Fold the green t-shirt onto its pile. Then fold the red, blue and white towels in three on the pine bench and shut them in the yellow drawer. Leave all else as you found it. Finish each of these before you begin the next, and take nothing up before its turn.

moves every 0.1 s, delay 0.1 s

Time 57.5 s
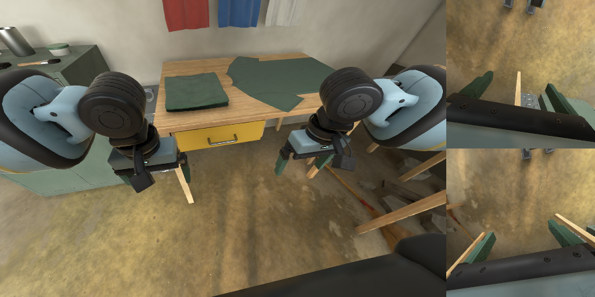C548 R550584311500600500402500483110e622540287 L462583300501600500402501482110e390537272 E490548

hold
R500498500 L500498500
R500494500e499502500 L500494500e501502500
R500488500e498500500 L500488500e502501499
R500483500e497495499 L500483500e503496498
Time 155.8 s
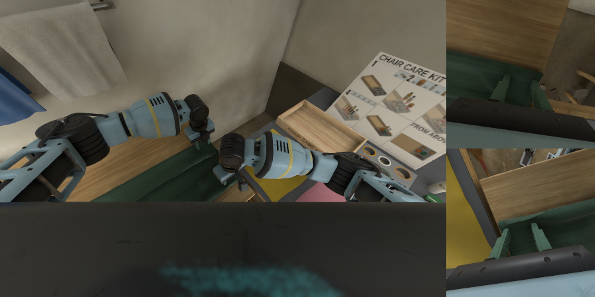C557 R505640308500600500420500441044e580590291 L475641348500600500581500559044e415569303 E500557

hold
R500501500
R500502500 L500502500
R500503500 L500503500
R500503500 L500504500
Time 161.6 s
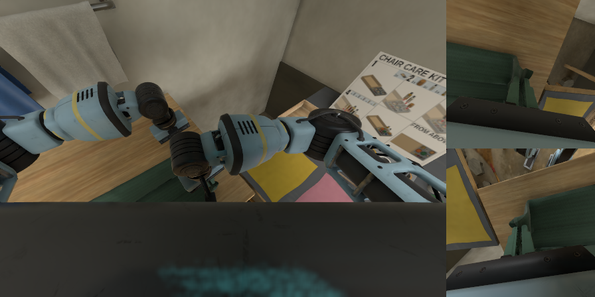C557 R487617295513599508420515441007e555565306 L457618335513599509579485559008e384560290 E500557

R481491486502500498500e471476500 L481492485501500497500
R486494490501500499500e479485498 L486494489501500498500
R491497494501500499500 L491497493
R496498497
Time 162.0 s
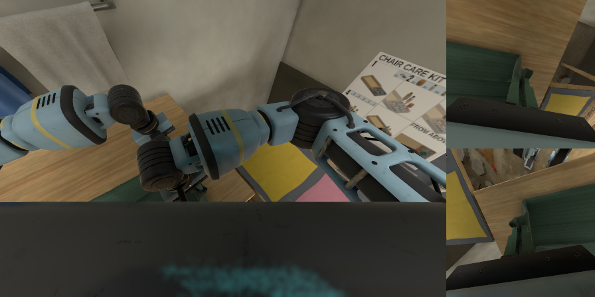C557 R479613290516598511421520442007e543555307 L449614329516598511579480558008e375557282 E500557

hold
R500500500
hold
hold
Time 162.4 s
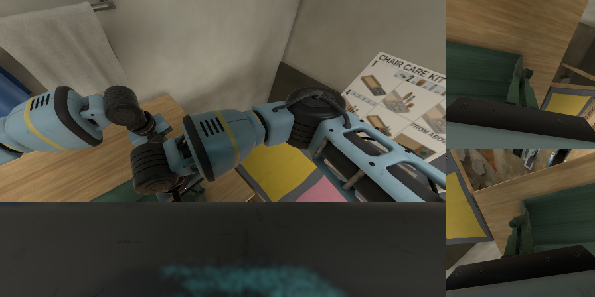C557 R478613289517598512421521442007e541554306 L448614328516598511579480558008e374557281 E500557

hold
B498503500
L500500500500500499500 B494508500
B490514501
B487519501
B483523501
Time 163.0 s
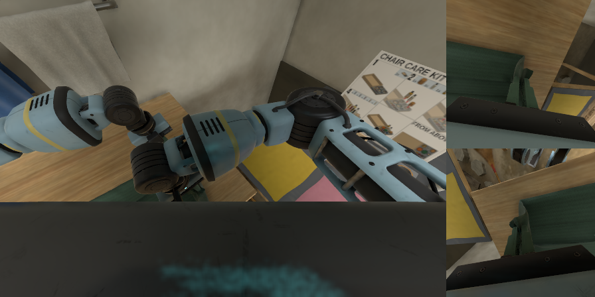C557 R477613289517598512421520442007e540554306 L448614328517598511579480559008e373557280 E500557

B480527500
B478531501
B476534501
B474536501
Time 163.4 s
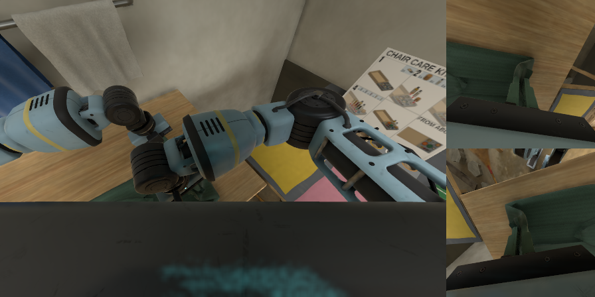C557 R477613289517598512421520442006e540554306 L448614328517598511579480559008e373557280 E500557

B473536501
B473536501
B474536501
B475535501
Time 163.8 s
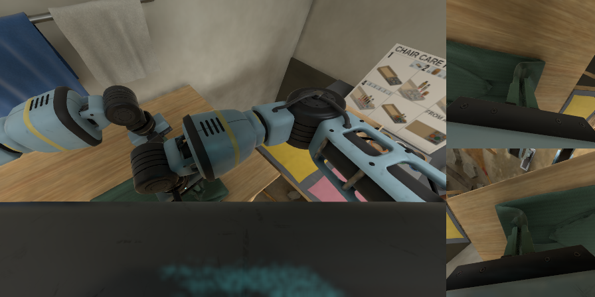C557 R478613289517598512421521442006e541554307 L448614328517598511579480558008e374557281 E500557

B476534501
L500500500 B478531501
B480527501
B483523501
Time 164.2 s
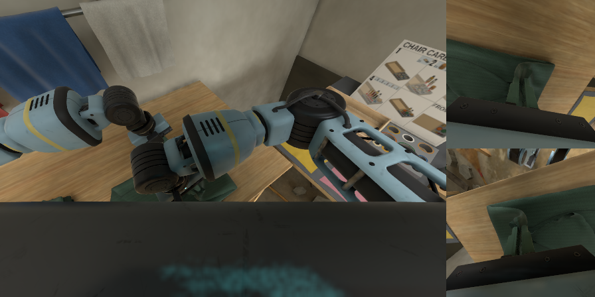C557 R478613289517598512421521442006e541554307 L448614328517598511579479558008e374557281 E500557

B487519500
B491513500
B494508500
hold
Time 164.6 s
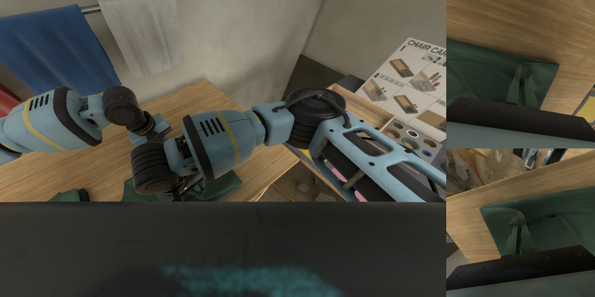C557 R478613289517598512421521442006e541554307 L448614328517598511578479558008e374557281 E500557

hold
hold
hold
hold
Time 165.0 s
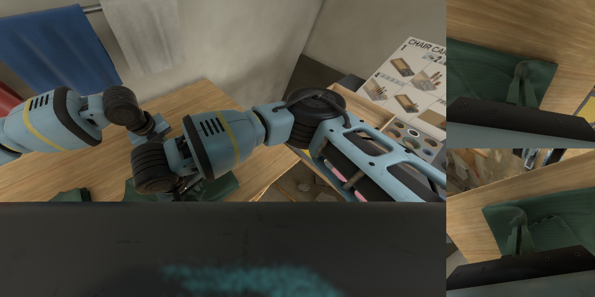C557 R477613289517598512421521442006e541554306 L448614328517598511579480558008e373557280 E500557

hold
hold
hold
hold
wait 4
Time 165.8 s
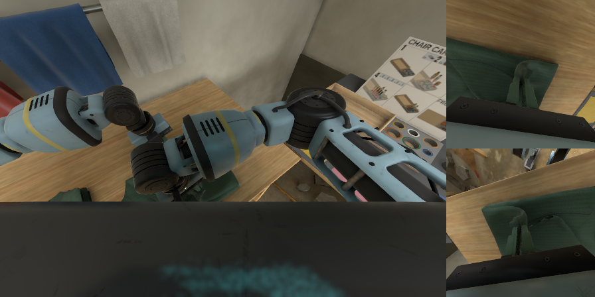C557 R478613289517598512421521442006e541554306 L448614328517598511579480558008e374557280 E500557

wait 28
B496505500
B490513500
B484521500
B480527500
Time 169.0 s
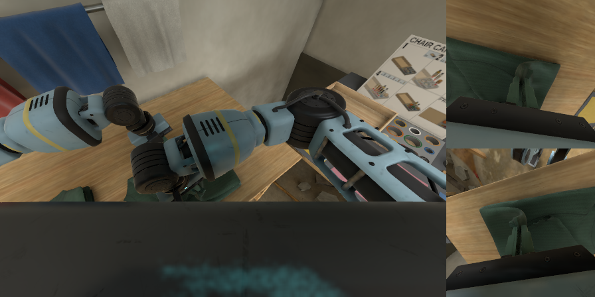C557 R477613289517598512421520442006e541554307 L448614328517598511579480559008e374557281 E500557

B477530500
B477530500
B480526500
B484520500
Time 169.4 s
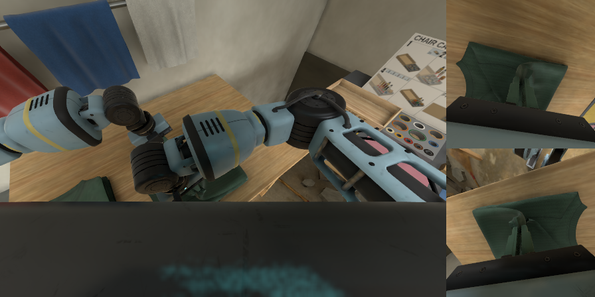C557 R478613289517598512421521442006e542554308 L448614328517598511579479558008e375557282 E500557

B490512500
hold
hold
hold
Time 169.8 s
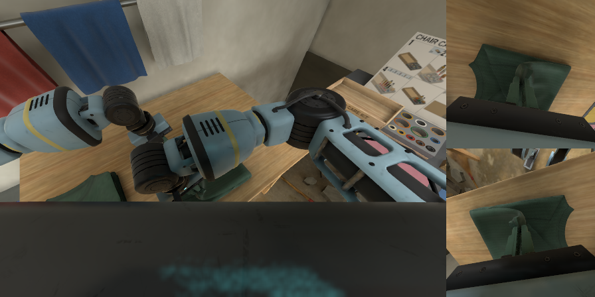C557 R478613289517598512421521442006e541554307 L448614328517598512579479558008e374557281 E500557

hold
hold
hold
hold
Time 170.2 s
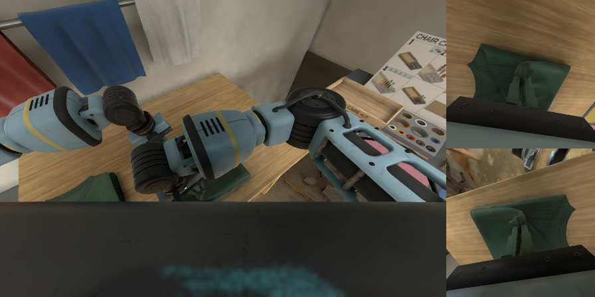C557 R478613289517598512421521442006e541554307 L448614328517598511579480558008e374557281 E500557

hold
hold
R498503498499500501500 L498503499500500501500
R496507497499500502500 L496508497499500502500
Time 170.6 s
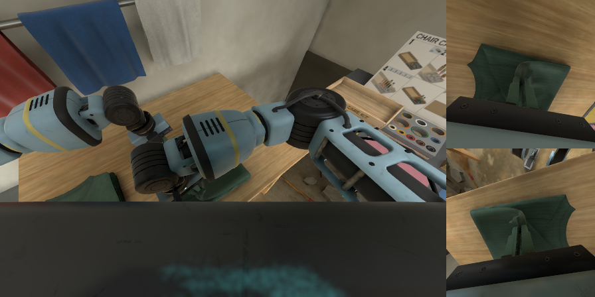C557 R477613289517598512421520442006e541554306 L448614328517598511579480558008e374557280 E500557

R493513495498500503500 L493514495498500503500
R491517494497500504500 L491518495497501504500
R491520493497501505500 L490521494497501505500
R491521493497501505500 L491521494497501505500
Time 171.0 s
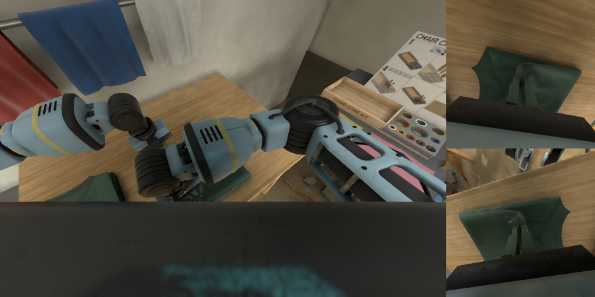C557 R474619287512599508420515441006e540558306 L445621326512599508580486558008e374559280 E500557

R492522494497500505500 L492522494497500505500
R493523494496500505500 L493523495497500505500
R494523494496500505500 L494523495497500505500
R494522495497500505500 L494523496497500504500
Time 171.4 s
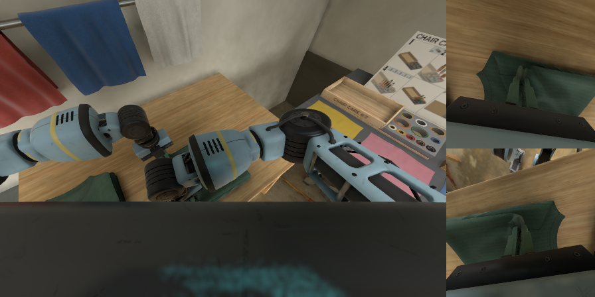C557 R471629284505600503419506442006e541565304 L442630324505600503581494558008e375562280 E500557

R496518496498500504500 L495519497497500503500
R497513497499500503500 L497512498498500503500
R499507499499500502500 L499506499
hold
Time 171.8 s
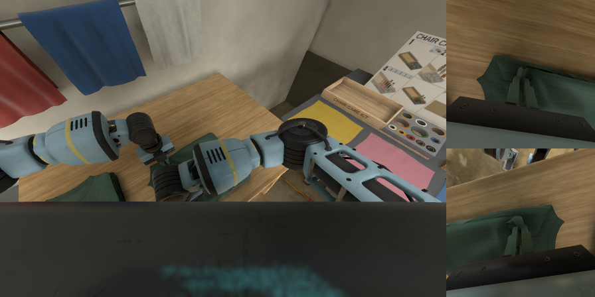C557 R469635282500600500419500441006e542571302 L440637323500600500581500558008e377565281 E500557

R500500500
hold
R500500500500500500538 L500500500500500500536
R500499500 L500499500
R500497500 L500498500
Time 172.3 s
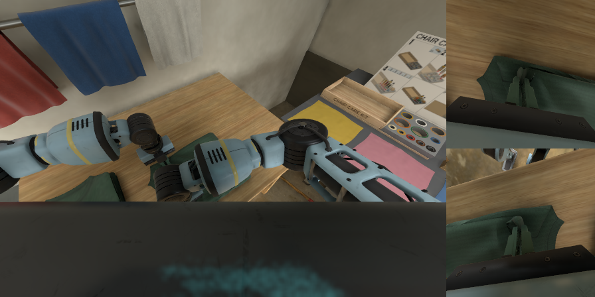C557 R469636282500600500419500441008e543571302 L440637323500600500581500558013e377565281 E500557

R499496500 L500497500
R499497500 L499497500
R499499500500500499500 L499498499500500499500
hold
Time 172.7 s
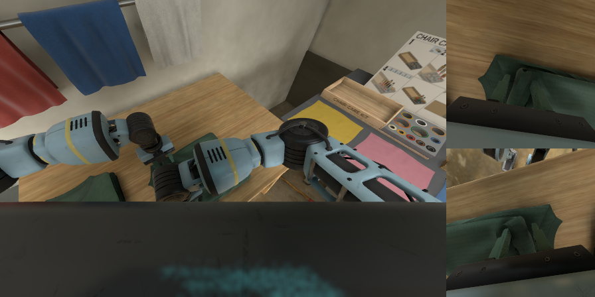C557 R469634282500600500419500441044e543571302 L440636323500600500581500559044e377565281 E500557

R500501499 L500501500
R500502499 L500503500
R499503499500500501500e500499501 L499503499500500501500
R498503499499500502500 L498503499499500502500
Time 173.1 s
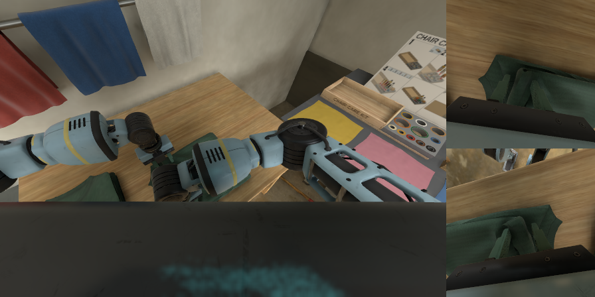C557 R469635282501600500419501441044e542571302 L440637322501600500581500559044e376565281 E500557

R496502497498500503500 L496502497498500503500
R494502496497500503500 L493502495498500503500
R491502493497500504500 L491502493497500504500
R488501491497500504500 L488501492497500504500e498495499
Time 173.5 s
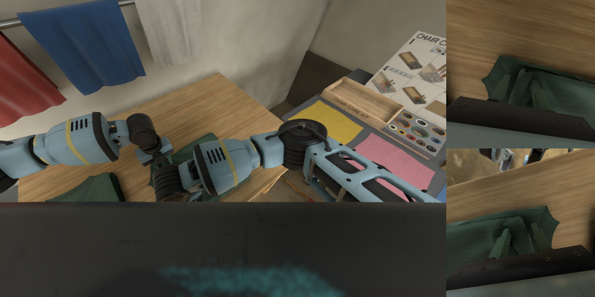C557 R467636281497600497419496441044e542571302 L438638321497600498581504558044e376565281 E500557

R488500492497500504500 L488500492497500504500
R488500492497500504500 L488500492497500504500
R487501491497500505500 L488501491497500504500
R486500491497500505500 L486500491497500505500
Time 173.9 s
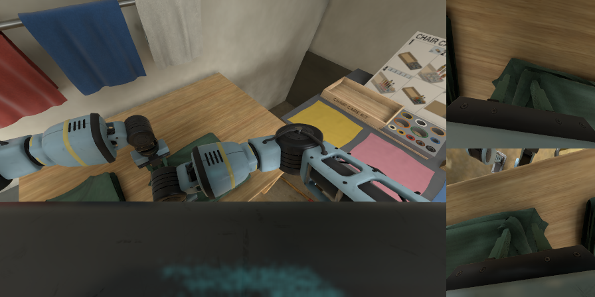C557 R463636278491599493419489442044e541574301 L433638318491599493581511558044e375564280 E500557

R486499490497500505500 L485500490497500505500
R486499489497500504500 L485500490496500505500
R487499491497500504500 L487500491496500505500
R488499492497500505500 L489499492497500505500
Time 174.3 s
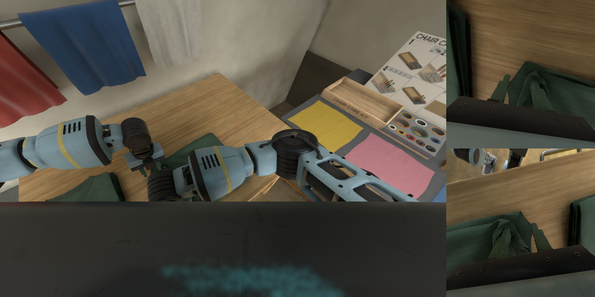C557 R457636273484598489420481443044e539577299 L427638314484598489580519557044e374563278 E500557

R491499494497500505500 L492498495497500504500
R494497496497500504500 L494497497497500504500
R497493498498500503500 L497493498498500503500
R499487499498500503500 L498487498499500502500
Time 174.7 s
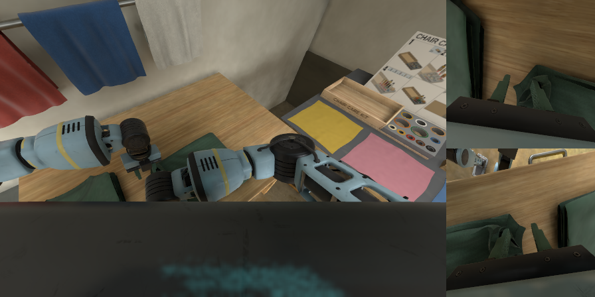C557 R453635271478596484422473444044e539579298 L423637311478596484578527556044e373562278 E500557

R499481500 L499480499499500502500
R499477500499500502500e501489506 L499476499498500502500
R499477499 L499478500498500502500
R500481500499500501500 L499482500499500502500
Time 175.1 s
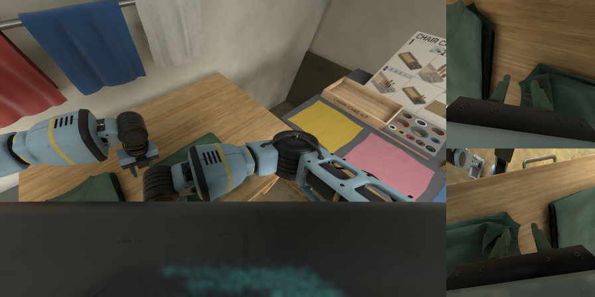C557 R452628270475595482423469444044e540576299 L423630311475595483577530556044e373560279 E500557

R500489499 L500489500
hold
hold
hold
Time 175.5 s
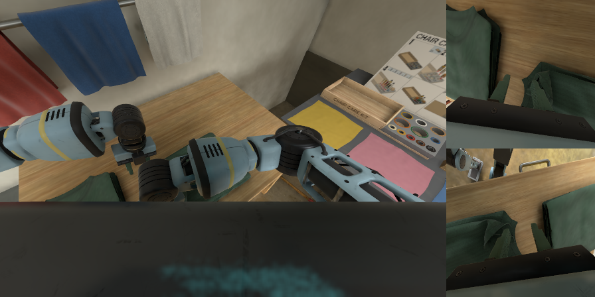C557 R452622270474595482423468444044e540574300 L422624310474595482577532555044e373558279 E500557

hold
hold
R501500501
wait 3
R504500502500500500516 L504500503500500500516
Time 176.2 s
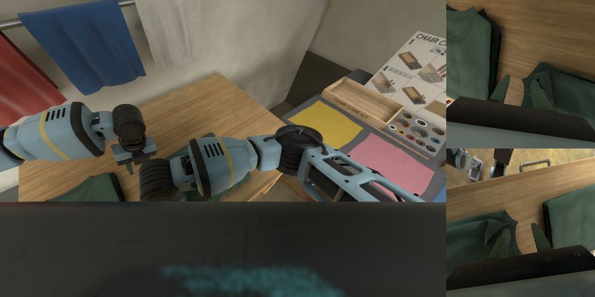C557 R452622270474595482423468444044e540574300 L422624310474595482577532556044e373558279 E500557

R510500506 L509500507500500499500
R519501512501500499500 L518500514501500498500
R526501517501501498500 L526500520e519501520
R534500521502501497500 L533500526502500498500e526501524
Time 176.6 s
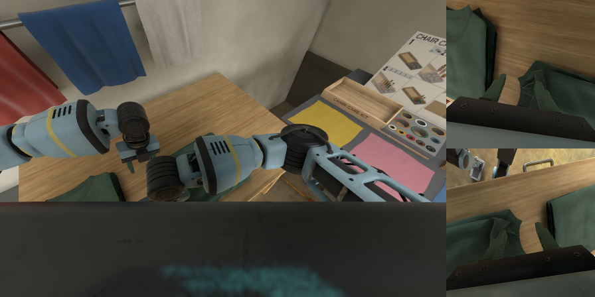C557 R457623273474595482423469444060e545574302 L426625314475595482577531556060e376559282 E500557

R539500524502500496500 L537500529502501497500e530503524
R540500525502500496500 L538499530503501496500e531503523
R539501525502500496500 L538500529503500496500
R538501525502500496500 L537500529503500496500
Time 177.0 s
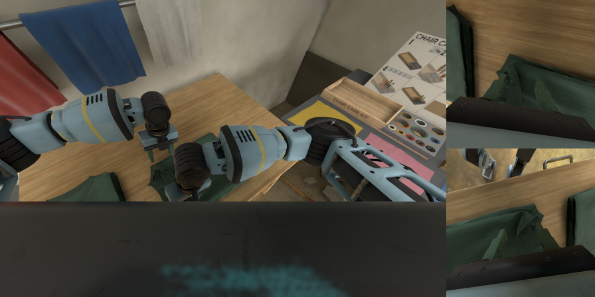C557 R472623283479597485421474444060e559571304 L441625325479597485579526556060e388560293 E500557

R537500524502501496500 L536500529503500497500
R537500524502501497500 L535500527503501497500
R536501523502500497500e530488499 L535499526503501496500
R535501523502500496500 L534500525503500496500
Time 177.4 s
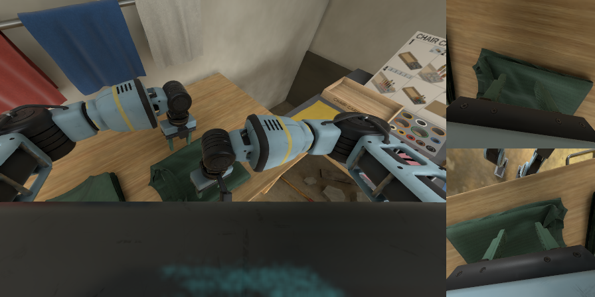C557 R488623293483598489420480444060e574568305 L457625337484598488580520557060e403561301 E500557

R533500523503500496500 L533500525503500496500
R533501523502501496500 L533500524502500497500
R532502523502501497500 L532501523502500497500
R531506522502500497500 L531506522503501497500
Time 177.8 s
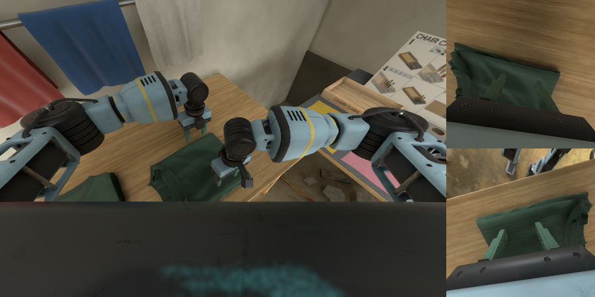C557 R503623303489599492419486443060e586563303 L472625348489599491581514557060e417561305 E500557

R529511520 L529510521
R525513517501500498500 L525512518502500499500
R521512514 L520511514
R513508509501500499500 L514508510501500499500
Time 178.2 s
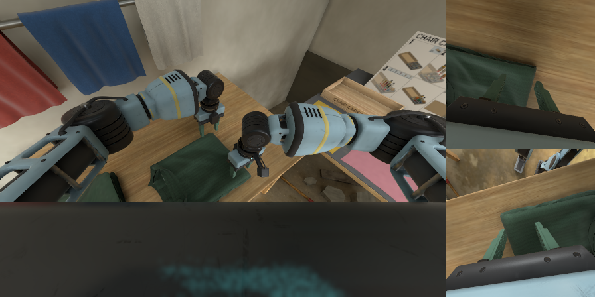C557 R515627311492599494418490443060e594563300 L484628357491599493582511557060e433562307 E500557

R508505506 L508505506501500499500
L503502503
L501501501
hold
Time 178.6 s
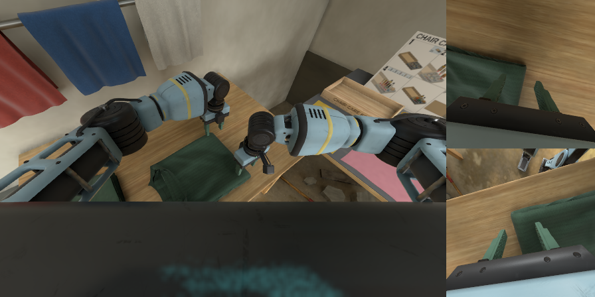C557 R520629314493600495418491443060e597563299 L488631359492600494582510557060e440563307 E500557

hold
R499502500 L499502498
R499504499 L497504497
R498507499 L496507495500500499500e491501500
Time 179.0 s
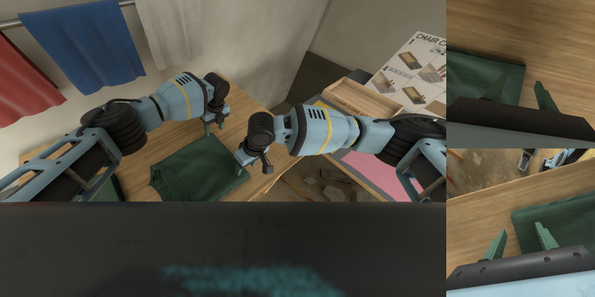C557 R519630314493600495418491443060e597563299 L488631359492600495582509557060e440563307 E500557

R498508499 L496508495
R498510499 L496510496
R499511499501500500500 L498511497
R500511499 L499512498
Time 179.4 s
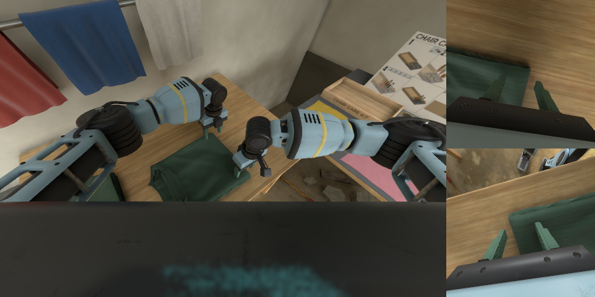C557 R519634314493600495418491443060e596565299 L486635357493600495582508557060e437565307 E500557

R500511499 L499512499
R500510500e497502501 L500510499
R500507501 L500507500501500500500
R499503501
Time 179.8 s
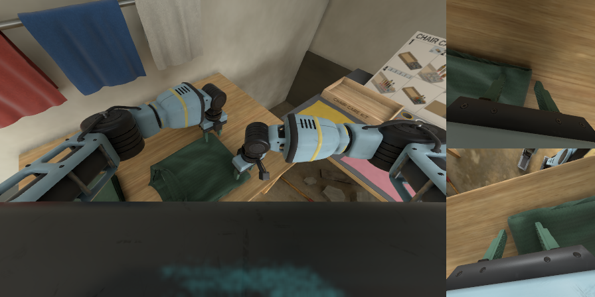C557 R518638314493600495418491443060e595567298 L486640357493600495582508557060e437567306 E500557

hold
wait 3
R500501500 L500501500
R500502499 L500503500
R500503499 L500504499
